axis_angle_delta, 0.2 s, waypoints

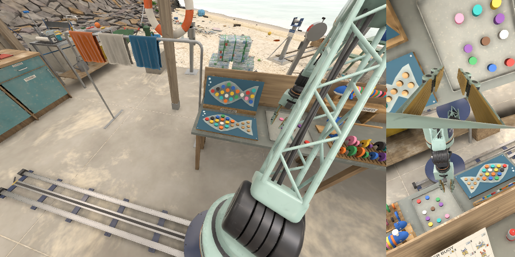R 378 -685 90, 1 1 -100, -95 -32 -1, 46. Base. Camera 50 173 772, 60 -32 -73, -46 -89 0

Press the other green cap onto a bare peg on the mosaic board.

position: -3.6 -3.7 -0.6; rotation: -0.76 0.64 -0.09 0.9
base: 0.0 0.0 0.0
